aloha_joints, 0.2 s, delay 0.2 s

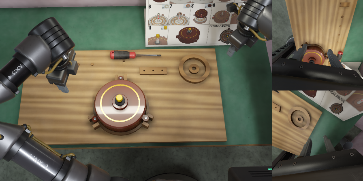R joints 118 -4 -125 61 -71 42 -77, 619 -64 178, 0 0 -100, 77 -64 0, 40. L joints 150 58 -141 111 -83 27 36, 423 472 213, 0 0 -100, 100 -9 0, 70. Torso joints 696. Base. Camera 66 209 1088, 36 5 -93, 12 -99 0
[2.620, 1.006, -2.460, 1.941, -1.456, 0.480, 0.636, 0.63, 2.053, -0.075, -2.175, 1.062, -1.245, 0.730, -1.345, 0.36, 0.696, 0.000, 0.000, 0.000]

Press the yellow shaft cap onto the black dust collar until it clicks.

done
